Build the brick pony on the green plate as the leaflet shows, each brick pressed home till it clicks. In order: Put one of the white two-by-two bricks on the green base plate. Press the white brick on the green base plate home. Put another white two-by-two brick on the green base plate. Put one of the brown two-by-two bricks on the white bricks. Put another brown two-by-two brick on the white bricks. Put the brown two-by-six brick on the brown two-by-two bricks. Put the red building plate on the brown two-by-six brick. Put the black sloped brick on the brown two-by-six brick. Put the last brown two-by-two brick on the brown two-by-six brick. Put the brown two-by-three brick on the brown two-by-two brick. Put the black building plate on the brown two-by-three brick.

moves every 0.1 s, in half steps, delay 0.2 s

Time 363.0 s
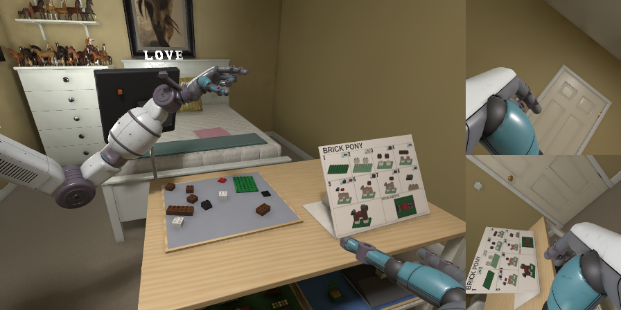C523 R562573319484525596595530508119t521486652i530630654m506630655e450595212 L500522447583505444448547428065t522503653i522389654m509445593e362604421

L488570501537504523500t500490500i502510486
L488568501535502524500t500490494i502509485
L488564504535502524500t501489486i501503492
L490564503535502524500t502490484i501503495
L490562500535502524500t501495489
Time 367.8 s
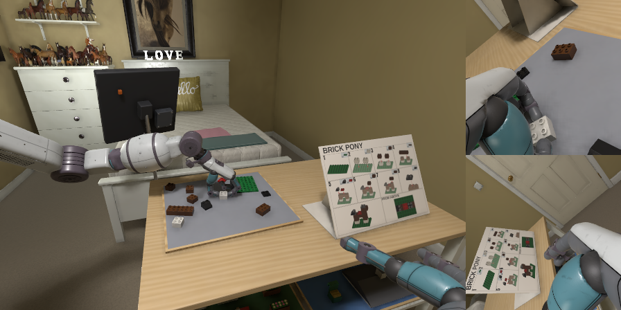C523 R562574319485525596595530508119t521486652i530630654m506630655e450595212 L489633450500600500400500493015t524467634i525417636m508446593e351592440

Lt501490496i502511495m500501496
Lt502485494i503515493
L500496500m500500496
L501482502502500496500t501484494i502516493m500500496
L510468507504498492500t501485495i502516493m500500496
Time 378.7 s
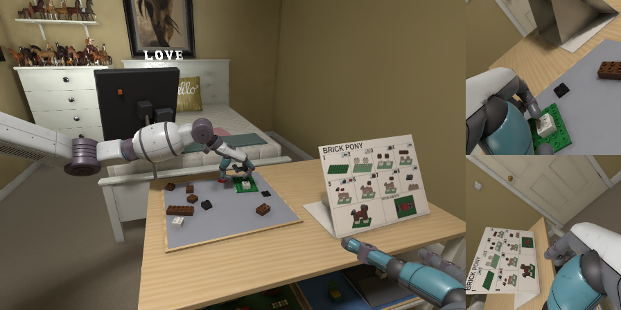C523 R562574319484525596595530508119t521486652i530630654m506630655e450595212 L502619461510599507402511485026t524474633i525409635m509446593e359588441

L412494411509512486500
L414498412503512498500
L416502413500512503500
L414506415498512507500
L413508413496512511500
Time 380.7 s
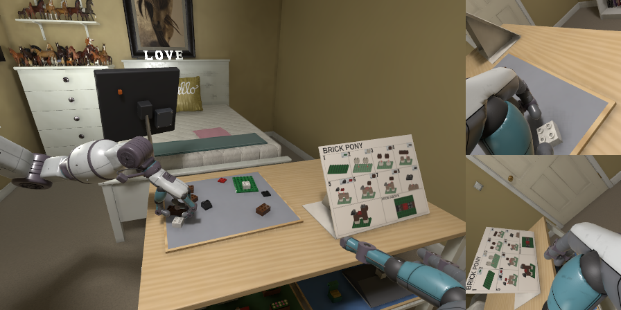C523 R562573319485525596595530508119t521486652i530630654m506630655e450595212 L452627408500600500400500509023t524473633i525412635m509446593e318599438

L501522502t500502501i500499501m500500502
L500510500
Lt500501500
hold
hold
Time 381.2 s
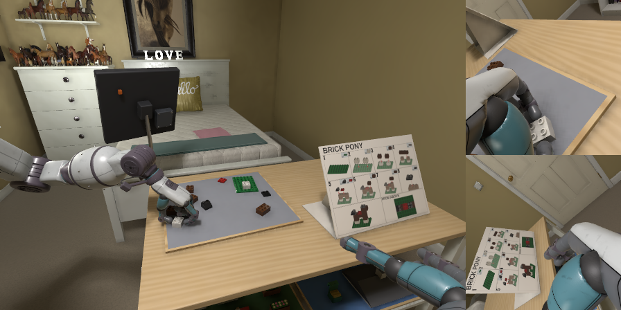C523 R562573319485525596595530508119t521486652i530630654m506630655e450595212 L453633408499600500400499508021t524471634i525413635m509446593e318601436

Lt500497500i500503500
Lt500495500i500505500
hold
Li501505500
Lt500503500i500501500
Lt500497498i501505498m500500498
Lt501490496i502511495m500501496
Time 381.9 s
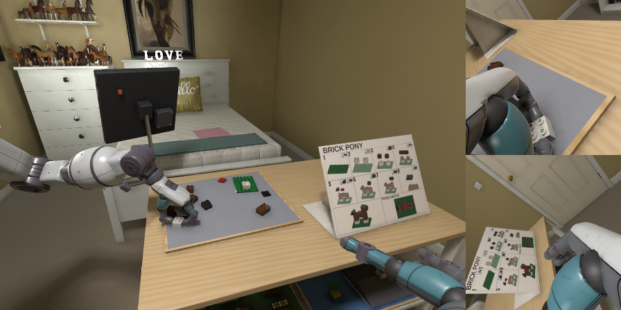C523 R562574319485525596595530508119t521486652i530630654m506630655e450595212 L453633408499600500400499508015t524467633i526417635m509446593e318601436

Lt502484494i503514493
L501490502m500500496
L502474503500500497500t501485495i502516493m500500496
L514456519504498489500m500500496
L532448546509494476500m500500496
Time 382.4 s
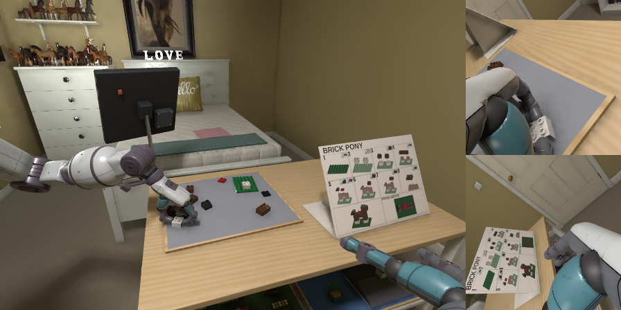C523 R562574319485525596595530508119t521486652i530630654m506630655e450595212 L453632408499600500400499508012t525466632i527419635m509447589e319601436

L550452570514492465500t501485494i503516493m500500496
L561466585517492460500
L569476593517492465500m500500496
L573484598512490476500
L577490600508490487500
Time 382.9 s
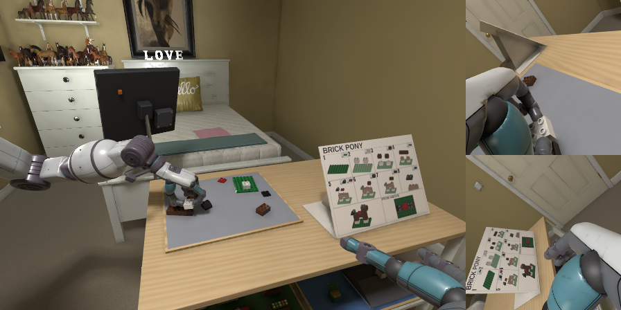C523 R562573319485525596595530508119t521486652i530630654m506630655e450595212 L463621421521597510402521504012t525465633i526419635m509446583e317600437

L580494600504490492500m500498499
L580498600504490495500
L580502600502490496500
L580506600498490501500
L581508602493490508500
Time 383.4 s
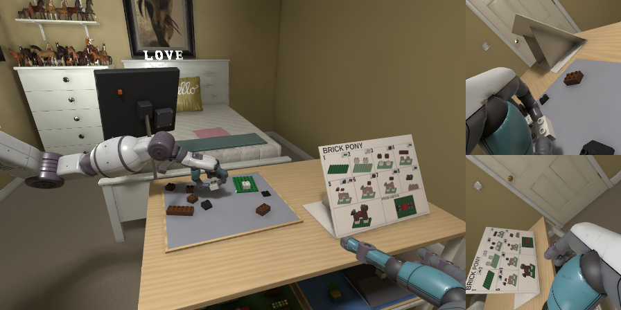C523 R562574319485525596595530508119t521486652i530630654m506630655e450595212 L483618447531593518405532498013t525465633i526419635m509445579e330598439

L581514599487490520500
L578518594480490530500
L569520583478492534500
L557526567481494532500
L539528546487496522500
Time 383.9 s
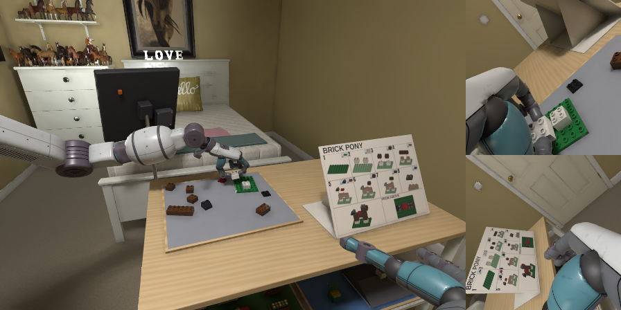C523 R562573319485525596595530507119t521486652i530630654m506630655e450595212 L503621473518598511403519487013t525465633i526419635m509444579e358586443

L521526524494496512500
L507520510498498504500
L501510502
L500502500
hold
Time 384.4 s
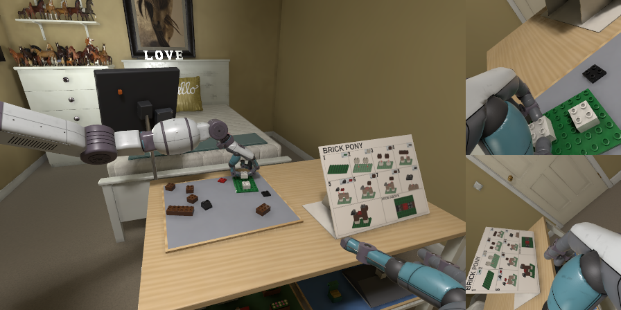C523 R562574319484525596595530508119t521486652i530630654m506630655e450595212 L511628483500600500401500483013t525465633i526419635m509444579e379574442

hold
hold
hold
L500504500501498502500
L499508498
L499510498
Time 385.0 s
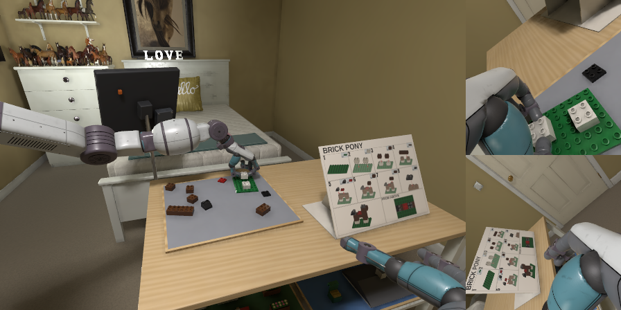C523 R562574319485525596595530508119t521486652i530630654m506630655e450595212 L511628483500600500401500483013t525465633i526419635m509444579e379574442

L498510501
L500508500
L500508500
L500512500
L500518500
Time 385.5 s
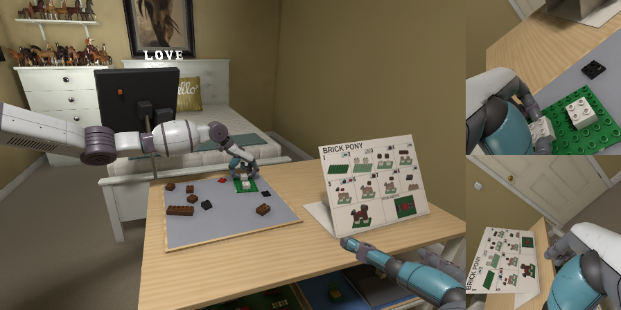C523 R562574319485525596595530508119t521486652i530630654m506630655e450595212 L511630483500600500402500482013t525465633i526419635m509444579e379575441

L500522500
L500526500
L498526501
L498526501
L498526501
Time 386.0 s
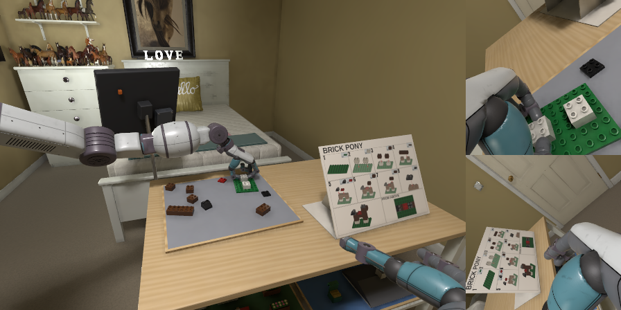C523 R562573319485525596595530508119t521486652i530630654m506630655e450595212 L511632483500600501402501482013t524466633i526419635m509444579e380575440

hold
L498520501
L498516501
L500510500
L500508500e501494504
L500506500
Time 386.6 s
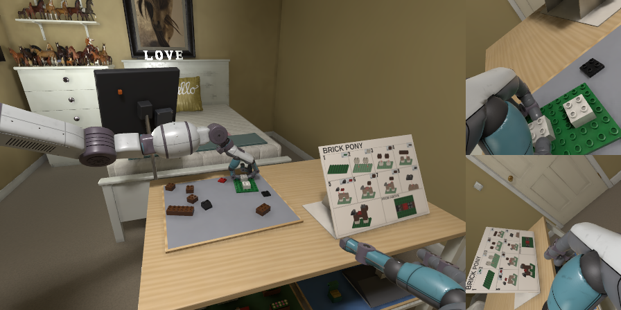C523 R562574319485525596595530508119t521486652i530630654m506630655e450595212 L511632483501600501402501482013t524466632i526419635m509444579e380575440

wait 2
L500504500t501489496i502512495m500500499
L500502500t500496499i500504499m500500499
L500500500t500501500i500499500m500500501
L500498500m500500501
L500496500t500501500i500499500
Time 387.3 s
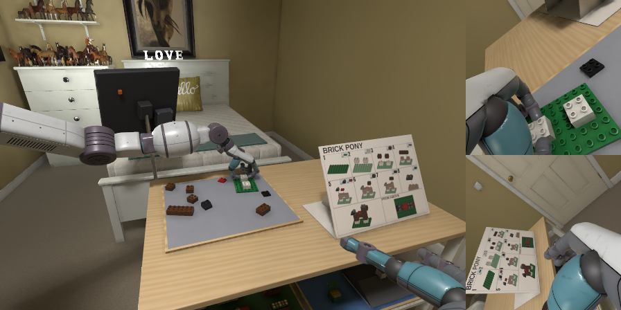C523 R562573319485525596595530508119t521486652i530630654m506630655e450595212 L511632483500600501402500482014t524466633i526419635m509444579e379575441

L500494500t500501500
L500488500t500503500i500497500
L500482500t500508501i499492499m500501504
L497470500t500509500i499491500m500501508
L493462498502500496500t500505500i499495500m500502509
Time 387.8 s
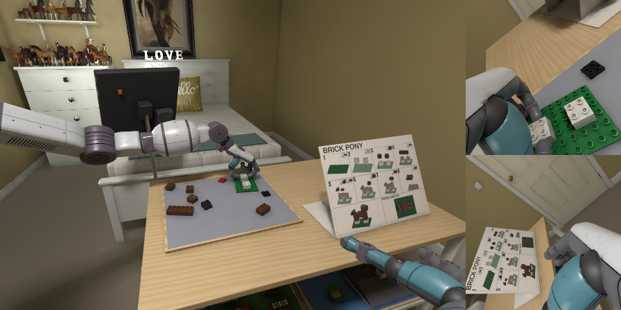C523 R562573319485525596595530508119t521486652i530630654m506630655e450595212 L511630483500600501402500482018t524469633i526416635m509444580e379574442

L471462492511500484500m500500507
L446472481519500471500t500499500m500500505
L417482469524500462500m500499504
L400482462527500460500
L388486456520500470500m500500501
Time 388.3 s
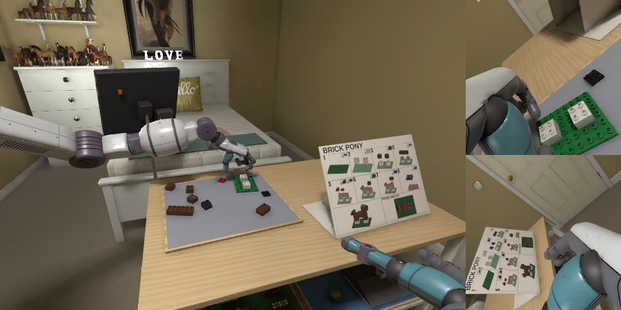C523 R562574319484525596595530508119t521486652i530630654m506630655e450595212 L504621480514599510403515483027t524475633i525409635m509446591e366580445

L384490454510500487500
L382494456
L381500457499502506500e379498505
L385508459489502516500e402478518
L397510465477500530500
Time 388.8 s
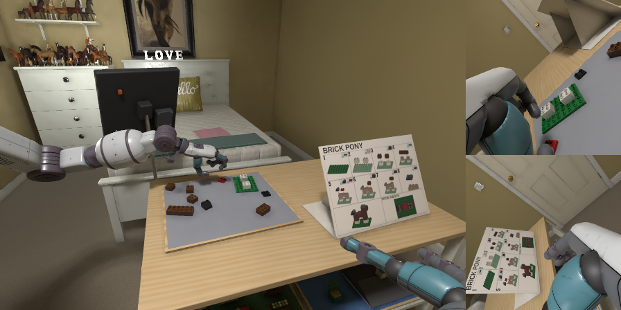C523 R562574319485525596595530508119t521486652i530630654m506630655e450595212 L476617470530593523407534486027t524475633i525409635m509446593e327593443

L417516472473500538500
L438522481473500538500
L460528487477500530500
L480530493483500520500
L492522496
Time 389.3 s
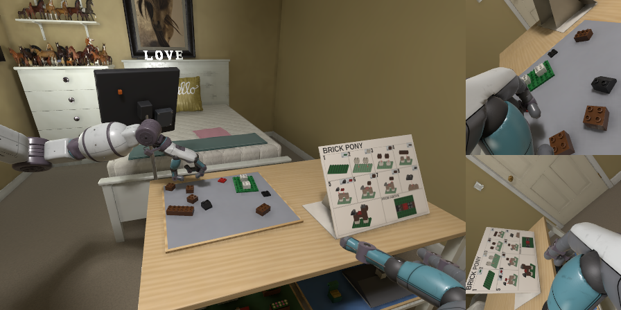C523 R562574319485525596595530508119t521486652i530630654m506630655e450595212 L453621462506600506402507482027t524475633i525409635m509446593e311587449

hold
L500504500498500501500
hold
hold
hold
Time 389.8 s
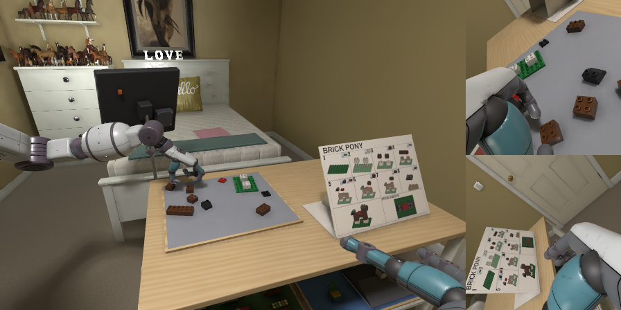C523 R562573319485525596595530508119t521486652i530630654m506630655e450595212 L451624461500600500402500482027t524475633i525409635m509446593e313586449

L506508501500504500500t500497500i500502500
L514518502500506500500t500498500
L514530502t501493499i501506499m500500498
L508538501500502500500t500498500i500502500m500500501
L503534500t500497499i500503499m500500499
L500524500t500502501i500499501m500500501
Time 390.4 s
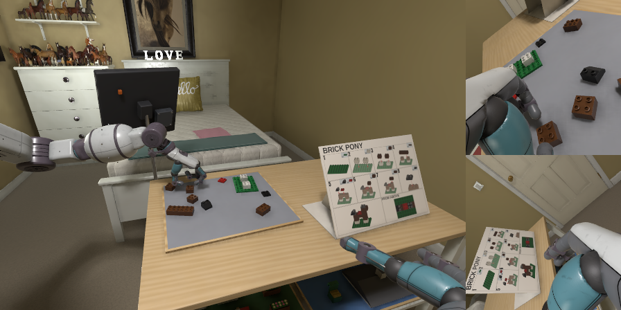C523 R562574319485525596595530508119t521486652i530630654m506630655e450595212 L453628461500600500401500485023t524472633i525412635m509446592e315587449

L500510500t500501500
hold
hold
hold
Lt499497500i500504500
Lt500495500i501505500
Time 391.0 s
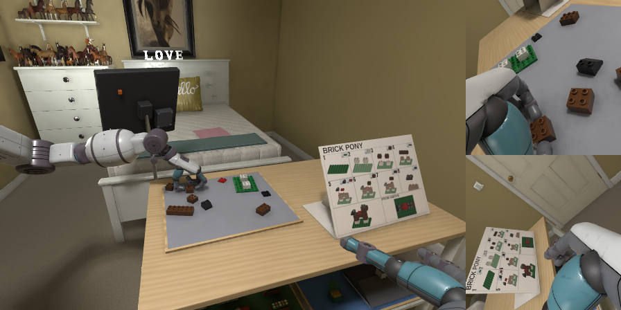C523 R562574319485525596595530508119t521486652i530630654m506630655e450595212 L453633461500600500401500485021t524471633i525413635m509446593e315588447

Li501505500
Lt500497500i500505500
Lt500502500i500501500
Lt501497498i501506497m500500498
Lt501490496i502511495m500501496
Lt501485494i502514493
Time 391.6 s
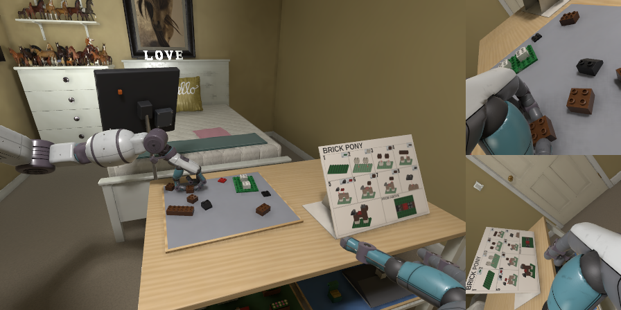C523 R562574319485525596595530508119t521486652i530630654m506630655e450595212 L453633461500600500401500485015t524468633i526418636m509446593e315588447

L503492500502500499500t501486495m500500496
L507476500504500495500t501484495i503516494m500500496
L523464500510500487500m500500496
L543462501520498473500i503516493m500500496
L566466501527498462500m500500496
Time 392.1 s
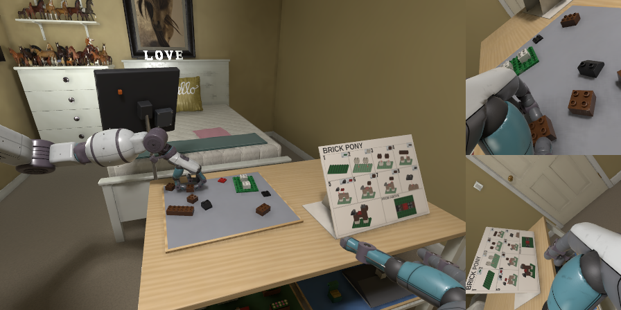C523 R562574319485525596595530508119t521486652i530630654m506630655e450595212 L454631461501600501401502485013t525466632i526419635m509446587e315588448

L587468503527500460500
L605470507519500468500i503516492m500500497
L617472510510498483500
L627476513501498494500m500499498
L631484512494498502500
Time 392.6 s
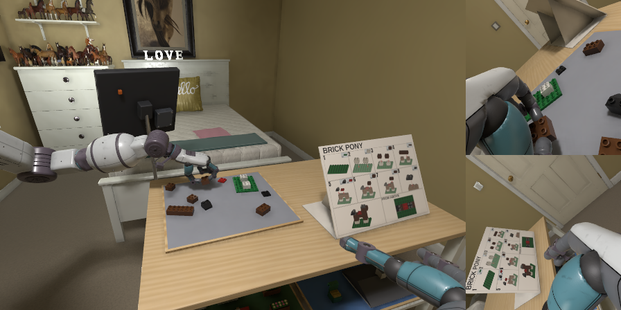C523 R562573319485525596595530508119t521486652i530630654m506630655e450595212 L473622463528594519406531488012t524466633i526420636m509446581e321595442

L622490514488498514500m500498498
L607496513480498530500
L584502512477498537500
L564512509479498533500
L541520505486500525500
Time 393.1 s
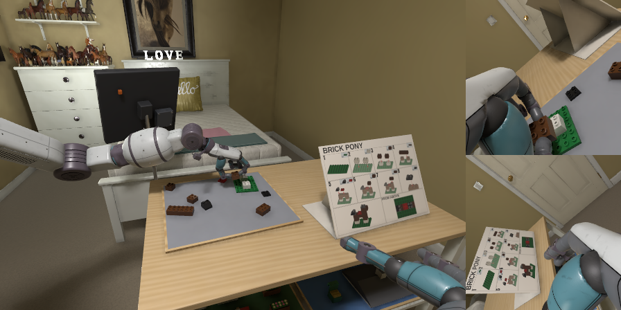C523 R562573319485525596595530508119t521486652i530630654m506630655e450595212 L504618466519597512404521484013t524466633i527420636m509444578e357589441

L522520503492500513500
L508516501496500505500
L500510500
L500502500
hold
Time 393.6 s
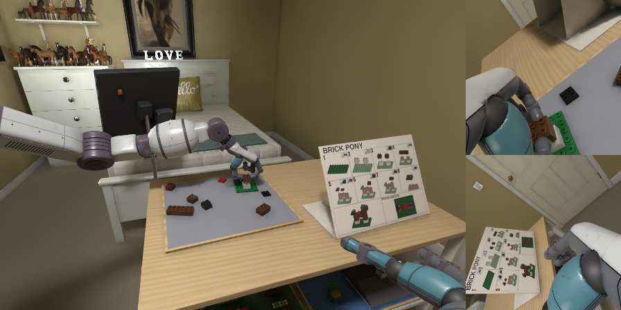C523 R562574319484525596595530508119t521486652i530630654m506630655e450595212 L513623467500600500402500482013t524466633i527420636m509444578e377579439

hold
hold
L500502503501496502500
L499506506
L500508503500496500500
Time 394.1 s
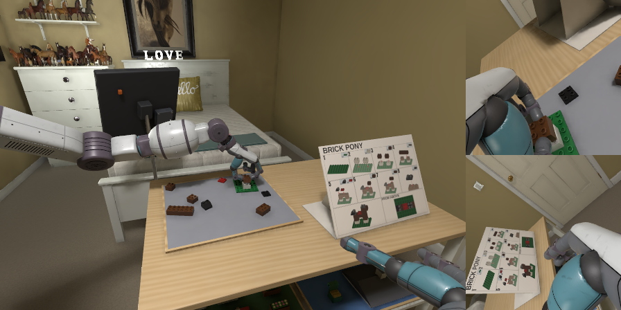C523 R562574319485525596595530508119t521486652i530630654m506630655e450595212 L513623467500600500402500482013t524466633i527420636m509444578e377579439

L501510502
L500510500
L500510500
L500512500
L500516500
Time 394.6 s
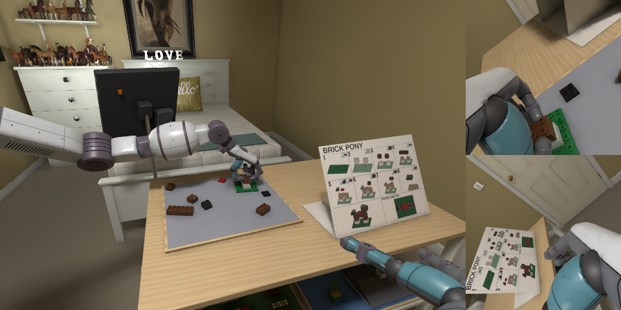C523 R562574319485525596595530508119t521486652i530630654m506630655e450595212 L513625468500600500402500480013t524466633i527420636m509444578e377580439

L500522500e497500500
L500526500
L500524500
L500526500
hold
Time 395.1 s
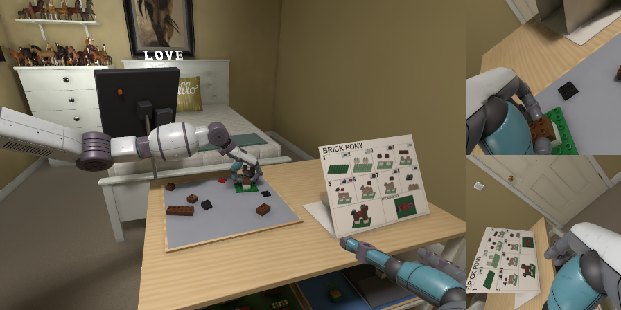C523 R562573319485525596595530508119t521486652i530630654m506630655e450595213 L513627467501600500402501480013t524466633i527419635m509444578e377579439

hold
L500518500
L500514500
L501510502
L500506500501500502500
hold
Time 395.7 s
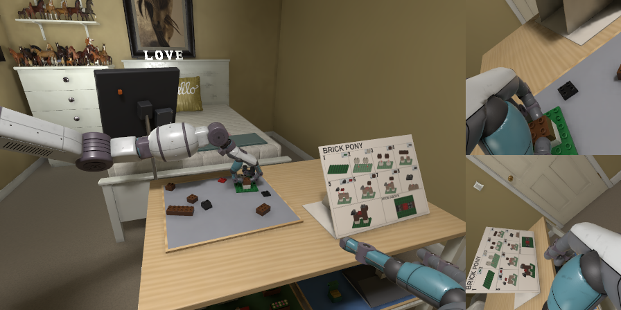C523 R562574319485525596595530508119t521486652i530630654m506630655e450595212 L513627467501600500402501480013t524466632i527419635m509444578e377580439

hold
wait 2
L500502500t501492498i501509497
L500500500t500500499i500501500
L501500502t500501500i500499500
L501498502t500501500
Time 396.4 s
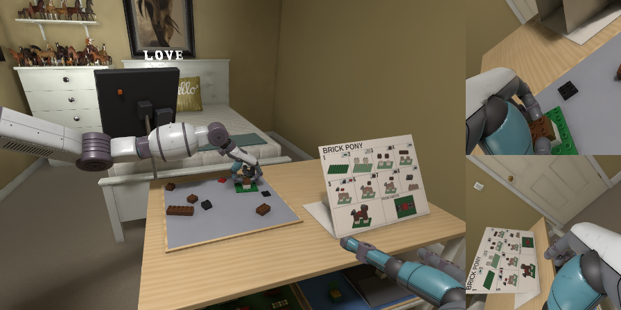C523 R562573319485525596595530508119t521486652i530630654m506630655e450595212 L513627467501600501402501480013t524465633i527419635m509444578e377580439

L500496500t500501500i500499500
L500494500t500501500
L500488500t500506501i499495499m500500501
L500482500t500509501i498490499m500501506
L499470498i498492500m500501507
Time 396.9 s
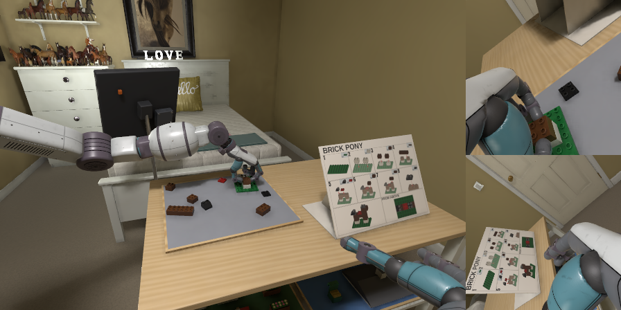C523 R562573319485525596595530508119t521486652i530630654m506630655e450595212 L513626468500600501402500480017t524468633i527417636m509444578e377579439

L490462497502502496500t500503499i499496500m500500507
L456462498510506483500m500500507
L416474498520510470500t500499500m500500507
L384486499527514462500m500501506
L374488494530516463500
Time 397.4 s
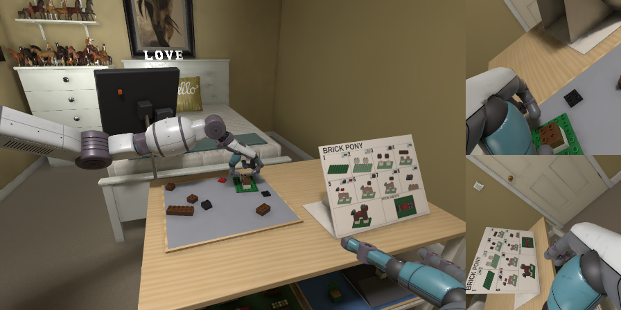C523 R562574319485525596595530508119t521486652i530630654m506630655e450595212 L511618467505600504402506482029t524476633i525408635m509445587e371580442

L371494494523518478500
L374500494515518494500
L374502499508518504500e365464533
L373508500504516509500e371452534
L371506501503516510500
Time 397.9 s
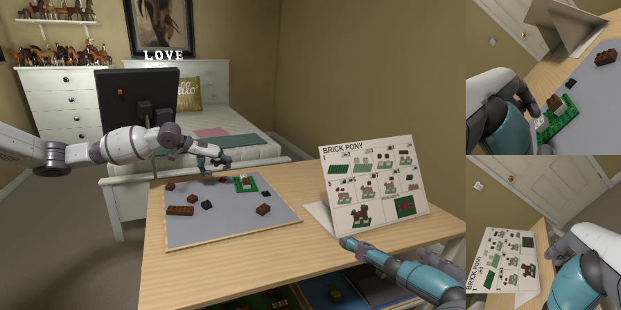C523 R562573319485525596595530508119t521486652i530630654m506630655e450595212 L480614467530593523405531499027t524475634i525409635m509446593e328590447

L373512500501518514500
L377514502491518524500
L386518505479516536500
L405524506473514538500
L426530505472512533500
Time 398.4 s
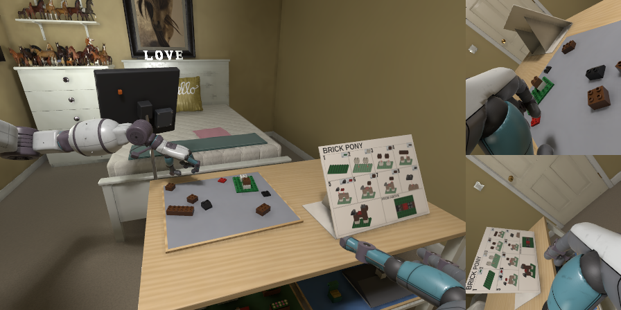C523 R562573319485525596595530508119t521486652i530630654m506630655e450595212 L447616467523595521403520514027t524475634i525409635m509446593e297575454

L452532503477510522500
L476528501485506514500
L490518500
hold
hold
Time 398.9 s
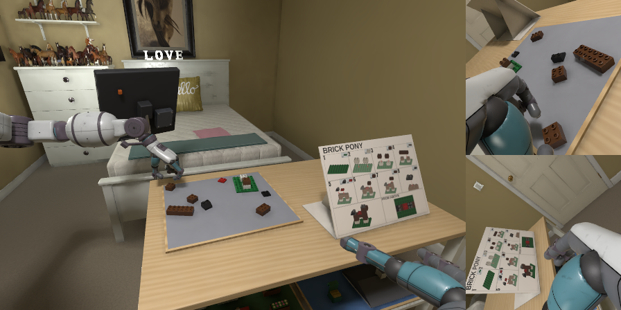C523 R562574319485525596595530508119t521486652i530630654m506630655e450595212 L429624467501600501402501522027t524475634i525409635m509446593e293567458

L500502500
hold
hold
L507508500t500498499i500501500
L513518498498502501500t500499499i499500500
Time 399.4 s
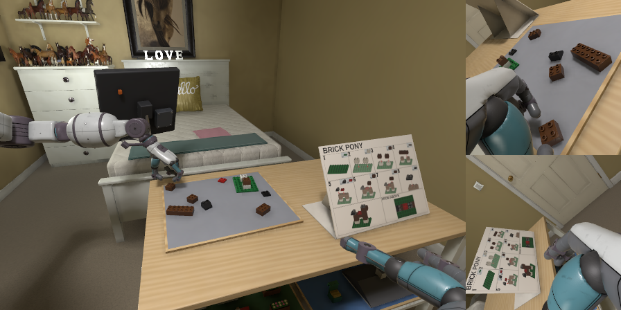C523 R562574319485525596595530508119t521486652i530630654m506630655e450595212 L429624466500600501402500522027t524475634i525409635m509446593e293567458

L514532495t500495499i500504499m500500499
L509538496t500499500i500501500m499500500
L502534499m499500500
L500522500t501495499i501505499m500500498
L500510500t500500501i500501500m501500500
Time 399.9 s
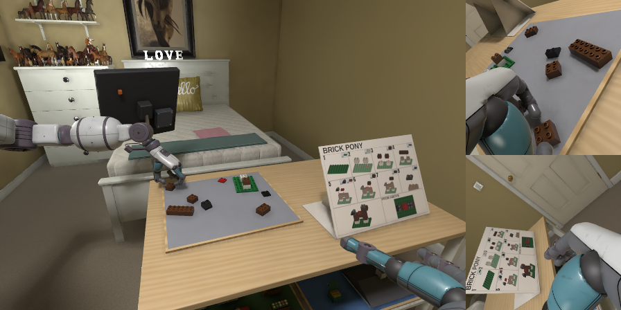C523 R562574319485525596595530508119t521486652i530630654m506630655e450595212 L431630466500600500403500523023t524472633i525411634m508446592e296570457

Lt500498500i500502500
Lt500502501i500499501
Lt500501500
Lt500499500i500501500
Lt500496500i500505500
Lt500495500
Li501504500
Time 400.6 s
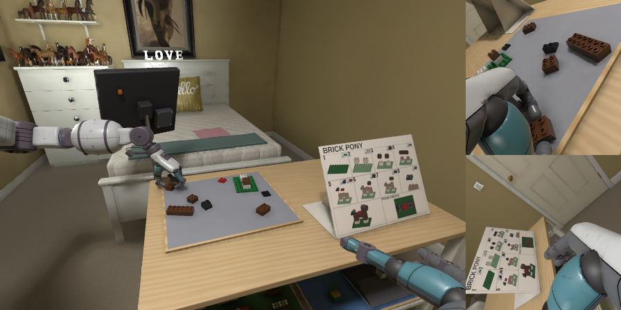C523 R562574319485525596595530508119t521486652i530630654m506630655e450595212 L431633466500600500403500523021t524471633i525413635m509446593e296572456

Li501505500
Lt500500499i500502499
Lt501494497i501508497m500500497
Lt501487495i502512494m500501496
L502498499t502486495i503513494
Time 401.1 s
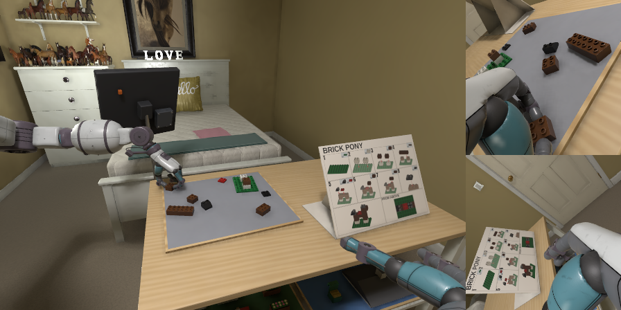C523 R562574319485525596595530508119t521486652i530630654m506630655e450595212 L431633466500600500403500523015t524467633i526418635m509446593e296572456

L506484501502498499500t502485495i503516494m500500496
L517470502506496495500t501485495m500500496
L543462508517492482500i502516493m500500496
L574464512527490470500m500500496
L596468516528486464500
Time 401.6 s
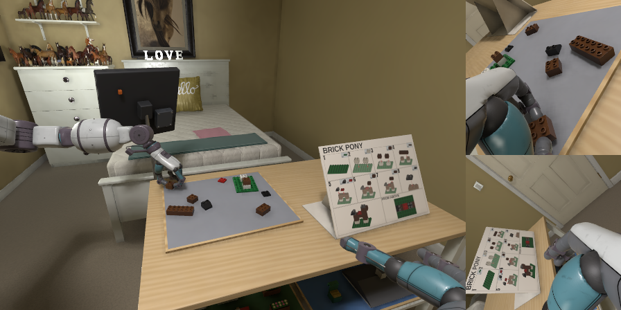C523 R562574319485525596595530508119t521486652i530630654m506630655e450595212 L433630466501600502402501521012t525466633i527419635m509446586e296571456

L610470520525484464500m500500496
L618476522514484472500
L624478525504484482500
L626480528498482487500m500499498
L626484528496482491500
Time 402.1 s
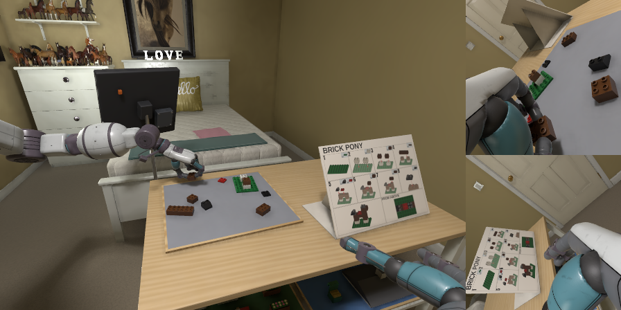C523 R562574319485525596595530508119t521486652i530630654m506630655e450595212 L458622471525594522403523512012t524466633i526419635m509446581e307581452

L628488527492482499500
L629490529488482507500
L621496529480484520500
L610504528473486530500
L591510522474488532500
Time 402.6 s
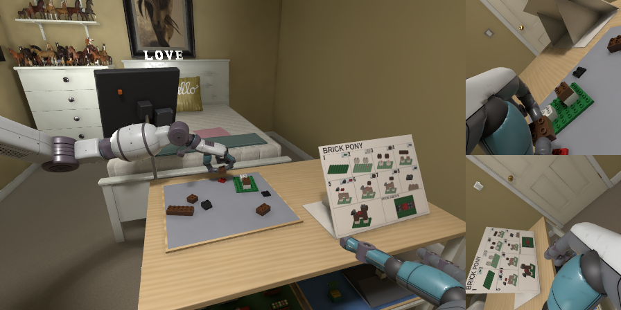C523 R562573319485525596595530508119t521486652i530630654m506630655e450595212 L491618479525595519404526495013t524466633i526419635m509445579e342586448

L568518514480490527500
L539522509489494518500
L518520504497496510500
L504514502
hold
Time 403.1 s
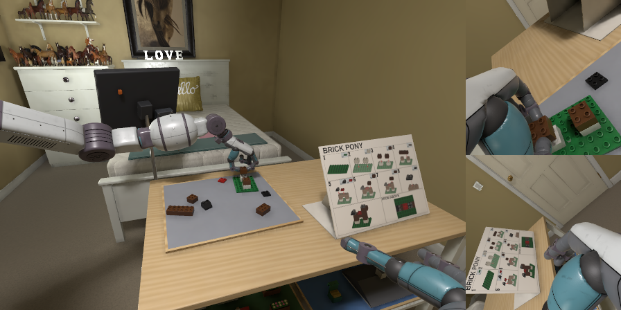C523 R562574319485525596595530508119t521486652i530630654m506630655e450595212 L511622483501600500401501483013t524466633i526419635m509445579e378572444

hold
hold
L500502500
hold
hold
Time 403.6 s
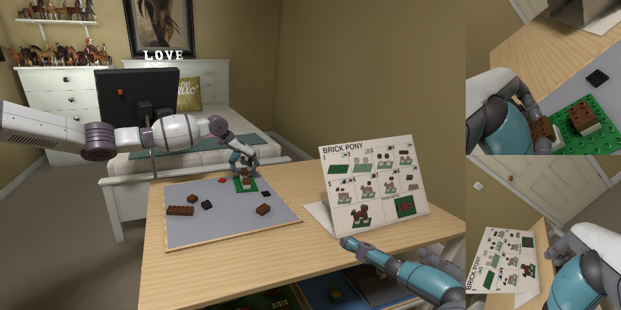C523 R562574319485525596595530508119t521486652i530630654m506630655e450595212 L511623483499600500402500482013t524466633i526419635m509445579e379572443

L498502501499500498500
L497506502499498498500
L497510502
L500510500
L500510500
L500510500
